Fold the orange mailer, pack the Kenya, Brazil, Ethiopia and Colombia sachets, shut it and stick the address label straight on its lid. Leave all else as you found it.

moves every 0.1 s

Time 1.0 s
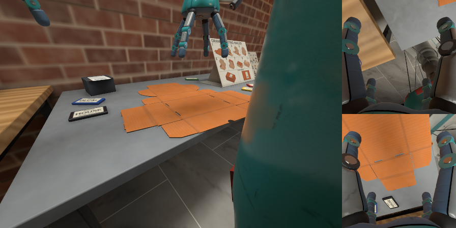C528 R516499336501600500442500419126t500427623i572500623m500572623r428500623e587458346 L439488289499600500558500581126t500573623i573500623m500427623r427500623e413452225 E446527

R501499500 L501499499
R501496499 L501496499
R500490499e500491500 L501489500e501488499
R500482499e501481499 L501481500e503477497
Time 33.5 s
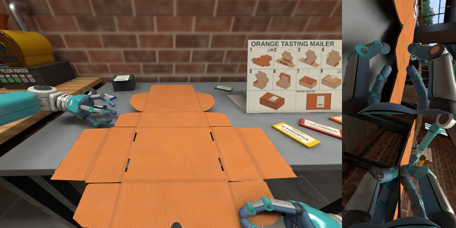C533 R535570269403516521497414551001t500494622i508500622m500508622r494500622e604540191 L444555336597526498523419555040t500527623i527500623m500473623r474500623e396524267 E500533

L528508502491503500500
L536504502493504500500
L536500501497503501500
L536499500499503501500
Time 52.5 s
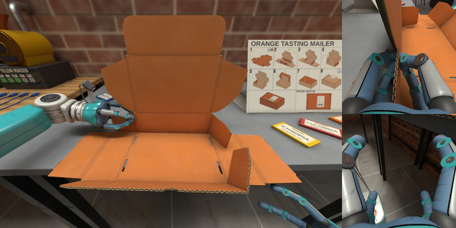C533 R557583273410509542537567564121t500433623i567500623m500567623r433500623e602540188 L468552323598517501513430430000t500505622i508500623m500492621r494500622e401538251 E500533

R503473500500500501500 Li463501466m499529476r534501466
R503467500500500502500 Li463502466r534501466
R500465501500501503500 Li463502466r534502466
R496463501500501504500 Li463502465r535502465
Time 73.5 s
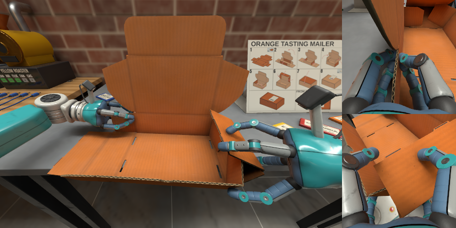C533 R529546287422545543561573533099t500454623i544500623m500567623r435500623e623532214 L468552323598518501513430430000t500505622i508500623m500491622r494500622e401538251 E500533

R500502505499499500500t500503499 Lt499472475i463505465m498518489r537504458
R499502504499498498500 Lt499472475i463505465m498518489r537505458
R499502505500498495500t500502500 Lt499472475i463505465m498518489r537505458
R498501506500498493500t500494501i492500500m500492502r510500502 Lt499472475i463506465m498518489r537505458
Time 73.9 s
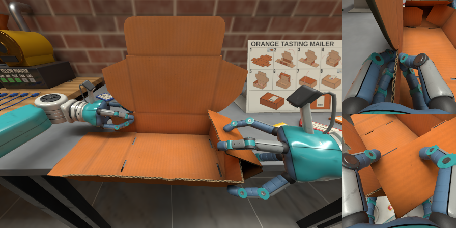C533 R529547289423548541562571534097t500457623i547500623m500567623r434500622e623532218 L468552323598518502514430430000t500505622i508500623m500491622r494500622e401538251 E500533

R497500505499498491500t500496500i489500499m500489502r513500502 Lt499472475i463506465m498518489r537505458
R494499504499499489500 Lt499472475i463506465m498518489r537505458
R493498502500500487500t500501500i492500499m500494501r509500501 Lt499472475i463506465m498518489r537505458
R492497501500500486500t500502500m500495500r507500501 Lt499472475i463506465m498518489r537505458
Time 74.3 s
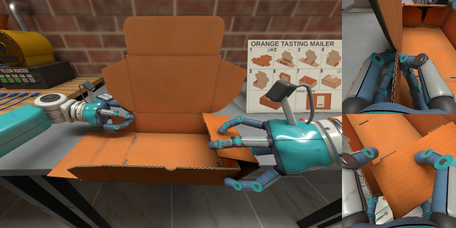C533 R528547290431561540572560535092t500453623i538500622m500559625r443500624e619535226 L468552323598518502514430430000t500505622i508500623m500491622r494500622e401538251 E500533

R492497501500500485500t500503500i495500500m500494501r508500501e484504531 Lt499472475i463506465m498518489r537505458
R494497501499500488500t500504499i494500499m500493500r509500500 Lt499472475i463506465m498518489r537505458
Rt500507500i491500499m500488500r513500500 Lt499472475i463506465m498518489r537505458
Rt500508499i490500498m500487499r515500499 Lt499472475i463506465m498518489r537505458
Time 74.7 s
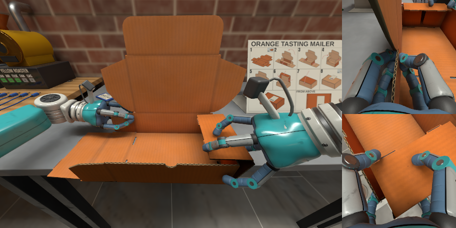C533 R526548290442572539581547534083t500458623i532500622m500554625r446500624e615536235 L468552323598517502514430430000t500505622i508500623m500491622r494500622e401538251 E500533

Rt500508499i490500498m500486499r515500499 Lt499472475i463506465m498518489r537505458
R500499500500500500500t500507499i490500498m500487499r515500499 L500499500500500500500t499472475i464506465m498518489r537505458
Rt500502500i494500499m500492499r510500500 Lt499472475i464506465m498518489r537505458
Rt500499500i495500499m500493499r509500499 Lt499472475i464506465m498518489r537505458
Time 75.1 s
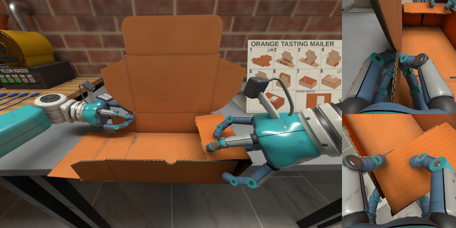C533 R526548290442572539581547535071t500467622i529500622m500551624r450500623e615536235 L467552323598517502514430430000t500505622i508500623m500491622r494500622e401538251 E500533

Lt499472475i464506465m498518489r537505458
Rr509500500 Lt499472475i464506465m498518489r537505458
R499499499499500498500t500493501i514500501m500490499r510500500 Lt499472475i464506465m498518489r537505458
R496499500498499492500i517500501m500488499r511500500 Lt499472475i464506465m498518489r537505458
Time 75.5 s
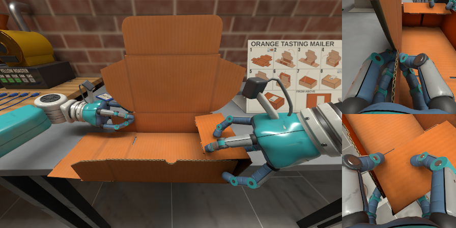C533 R526548290444574538583545534073t500461622i535500623m500548623r453500623e614536236 L467552323598517502514430430000t500505622i508500623m500491622r494500622e401538251 E500533

R494500501496499487500i518500501m500487499r511500499 Lt499472475i464506465m498518489r537505458
R494502502494500484500i506500500m500489499r510500499 Lt499472475i464506466m498518489r537505458
R495503501494501486500i498500500r510500499 Lt499472475i464506466m498518489r537505458
R497501501497501492500i495500500m500492499 Lt499472475i464506466m498518489r537505458
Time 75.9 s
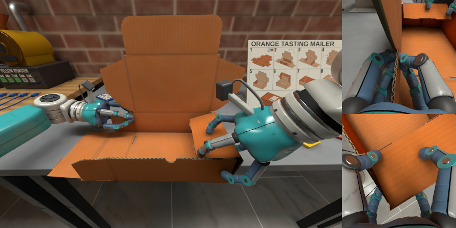C533 R524550290461586532590529532070t500458623i545500623m500541623r457500623e606536249 L467552323598517502514430430000t500505622i508500623m500491622r494500622e401538251 E500533

Ri495500500r509500499 Lt499472475i464506466m498518489r537505458
Ri495500500m500494500 Lt499472475i464506466m498518489r537505458
Ri495500500r510500500 Lt499472475i464506466m498518489r537505458
Lt499472475i464506466m498518489r537505458
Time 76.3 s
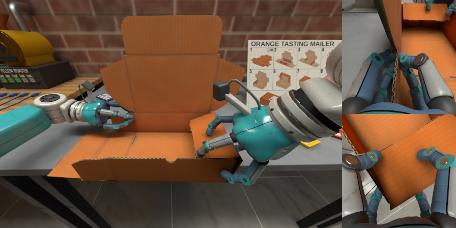C533 R525550291462587532591528531069t500458623i543500623m500541623r457500623e605536250 L467552323598517502514430430000t500505622i508500623m500491622r494500622e401538251 E500533

Ri496500500m500495500 Lt499472475i464506466m498518489r537505458
R498499499498500499500t500506501i492500500m500498500r503500500 Lt499472475i464506466m498518489r537505458
R496501498493501495500t500512501i488500500m500499500r501500500 Lt499472475i464506466m498518489r537505458
R496503497490503492500t500512500i487500500r500500499 Lt499472475i464506466m498518489r537505458
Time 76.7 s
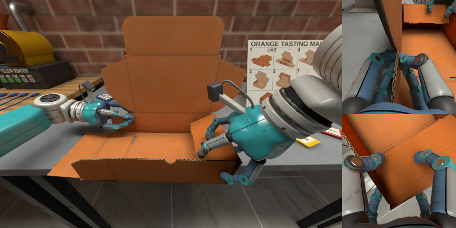C533 R524550290466590527592526529062t500466624i536500624m500542623r457500624e603536253 L467552323598518502514430430000t500505622i508500623m500491622r494500622e401538251 E500533

R498504497489503491500t500513500i487500500m500499500 Lt499472475i464506466m498518489r537505458
R500504498489502491500t500514500i486500500m500499500e485495519 Lt499472475i464506466m498518489r537505458
R501503498489501492500t500513500i486500499 Lt499472475i464506466m498518490r537505458
R502503498490501493500t500509500i485500499 Lt499472475i464506466m498517490r537505458
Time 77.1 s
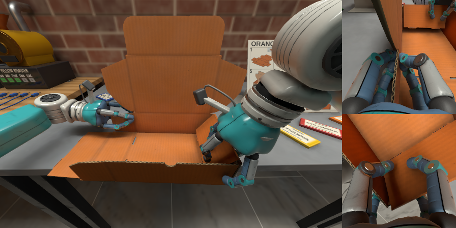C533 R524552289478596515596518523047t500481624i525500624m500541623r457500623e596534260 L468552323598517502514430430000t500505622i508500623m500491622r494500622e401538251 E500533

R502502497491501493500t500507500i492500499 L500499499t499472475i464506466m498517489r537505458
R502502497492502494500i492500499e495493512 Lt499472475i464506466m498518489r537505458
R502501497492502495500t500506497i490500495m500491498r509500499e500491512 Lt499472476i464506466m498518490r537505458
R503501498493502496500t500515491i477500487m500475493r525500495e501492509 Lt499472475i464506466m498517490r537505458
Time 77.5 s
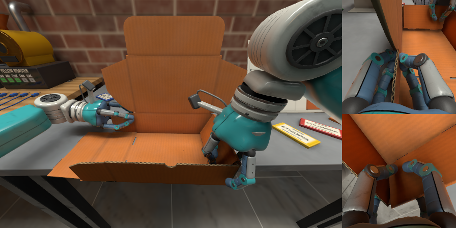C533 R525554288488599501598512518033t500490622i514500623m500536623r462500622e593532265 L468552323598517502514430430001t500505622i508500623m500491622r494500622e401538251 E500533

R503501497494501498500t500522484i467500475m500463484r538500486e502494507 Lt499472475i464506466m498517490r537505458
R503500496495501498500t500522483i468500473m500464481r537500482e503495505 Lt499472475i464506466m498518489r537505458
R502499497495501499500t500513491i477500483m500477490r522500490e503494505 Lt499472475i464506466m498518489r537505458
R501499498496501500500t500515489i472500477m500475487r521500489 Lt499472475i464506466m498518489r537505458
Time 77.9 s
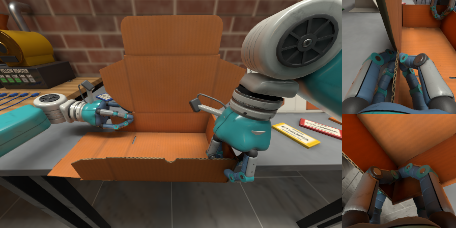C533 R527554286491599493598510515008t500499617i507500619m500520618r481500618e595529268 L467552323598517502514430430001t500505622i508500623m500491622r494500622e401538251 E500533

R502499498t500515488m500478489r517500491e506494504 Lt499472475i464506466m498518489r537505458
R503498497498500501500e508493504 Lt499472475i464506466m498518489r537505458
R503498497498500501500m500480489e508493503 Lt499472475i464506466m498518489r537505458
R502499497498499502500t500515487e508494502 Lt499472475i464506466m498518489r537505458
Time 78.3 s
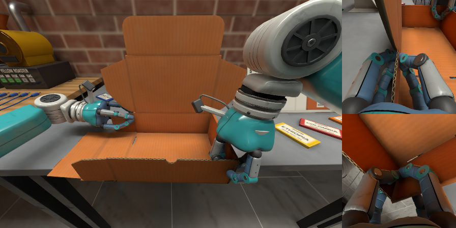C533 R528554285490599490598511514006t500499617i507500619m500518618r483500618e597527269 L468552323598517502513430430001t500505622i508500623m500491622r494500622e401538251 E500533

R502499499t500512491i476500482m501487494r509499496e508494502 Lt499472475i464506466m498518490r537505458
R502499500500500502500t500510493i479500485m501490496r506499498e508494501 Lt499472475i464506466m498517490r537505458
R501499500500500503500t500512490i476499481m501487493r510499495e509494501 Lt499472475i464506466m498517490r537505458
R501499500500500503500t500515487i473499477m501483491r514499492e508495500 Lt499472475i464506466m498518489r537505458
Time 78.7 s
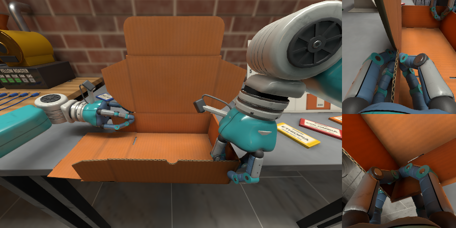C533 R529555285487599490598514515006t500499617i507500619m500518618r483500618e601524270 L468552323598517502513430430001t500505622i508500623m500491622r494500622e401538251 E500533

Ri472499476m501482490r515499492e505498499 Lt499472475i464506466m498518489r537505458
Ri472499476m501482490r514499492 Lt499472475i464506466m498517490r537505458
Ri473499476m501482490r513499492 Lt499472475i464506466m498517490r537505458
Ri473499477m501483491r513498493 Lt499472475i464506466m498517490r537505458
R500500499500501500500t501512490i476499481m502487494r508498496 Lt499472475i464506466m498517490r537505458
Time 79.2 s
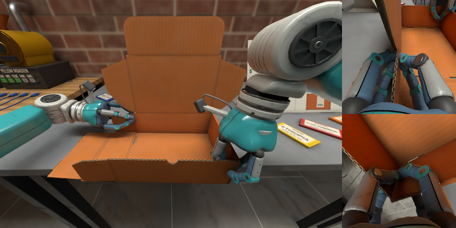C533 R529555285487599490598514516006t500499617i507500619m500518618r483500618e601523270 L468552323598517502513430430001t500505622i508500623m500491622r494500622e401538251 E500533

R500502499501501498500t501509493i480499486m502492497r503498499 Lt499472475i464506466m498517490r537505458
R500505499502501497500t501507495i483498489m502496499r500498500 Lt499472475i464506466m498517490r537505458
R500507498503501497500t501506496i485498490m502498500r498498501 Lt499472475i464506466m498517490r537505458
R500509498503501497500t501505496i486498491m502500501r497497501 Lt499472475i464506466m498517490r537505458
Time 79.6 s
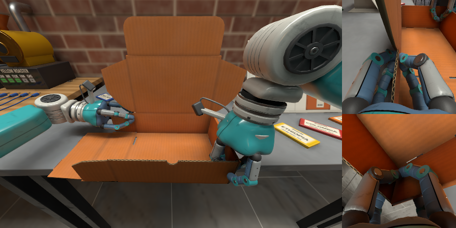C533 R529556285492599494598509515007t500498618i507500620m500519618r481500619e600523271 L468552323598517502514430430001t500505622i508500623m500491622r494500622e401538251 E500533

R499510498502501497500t501509496i483498491m502497500r501497500 Lt499472475i464506466m498517490r537505458
R500508499502501498500t501509496i483498491m502497500r502497500 Lt499472475i464506466m498517490r537505458
R500507499503500498500t500506498i483498491m502497499r504500499 Lt499472475i464506466m498517490r537505458
R500506499503500498500t500507497i481497489m502496499 Lt499472475i464506466m498517490r537505458
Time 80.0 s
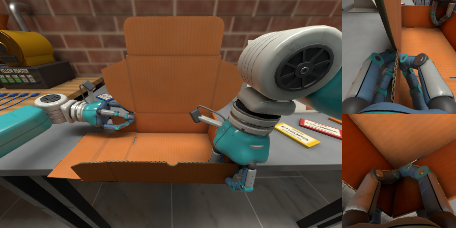C533 R529560285496600497599505515007t500499620i508500621m500519619r481500619e599524271 L468552323598517502514430430001t500505622i508500623m500491622r494500622e401538251 E500533

Ri481497489m503496499 Lt499472475i464506466m498517490r537505458
Rt500508496i480497488m503496499 Lt499472475i464506466m498517490r537505458
Ri480497488m503497500r502500499 Lt499472475i464506466m498517490r537505458
Rt500507496i481497489m503498500r501500500 Lt499472475i464506466m498517490r537505458
Rt500512493i475497483m503492497r507500497 Lt499472475i464506466m498517490r537505458
Rt500519485i466498469m503479489r519500490 Lt499472475i464506466m498517490r537505458
R500501499t500523481i462498461m502474484r524500485 Lt499472475i464506466m497517490r537505458
Rt500523481i461498460m503474484r523500486 Lt499472475i464506466m497517490r537505458
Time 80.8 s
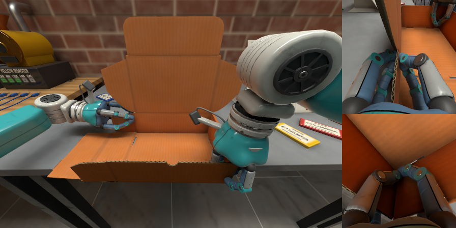C533 R529560285496600498599504515004t500501620i507500622m500517619r484500618e599525271 L468552323598517502514430430001t500505622i508500623m500491622r494500622e401538251 E500533

R501501499i461498460m503475484 Lt499472475i464506466m497517490r537505458
Ri461498459m503475484r521500487 Lt499472475i464506466m497517490r537505458
Ri461498459m503475484 Lt499472475i464506466m497517490r537505458
Ri461498459m503475485 Lt499472475i464506466m497517490r537505458
Rt501522481i461498458m503475485r521499488 Lt499472475i464506466m497517490r537505458
Rt501522481i461498458m503475485 Lt499472475i464506466m497517490r537505458
Rt501522481i461498457m504475484 Lt499472475i464506466m497517490r537505458
Rt501522481i460498457m504475485 Lt499472475i464506466m497517490r537505458
Rt501522481i460498457m504475485r520499488 Lt499472475i464506466m497517490r537505458
Rt501522481i460498456m504475485r520499488 L499499500t499481487i475502483m498511495r527502478
Rt501522481i460498456m504475485 L498499500t500497498i495501498m500502499r505501497
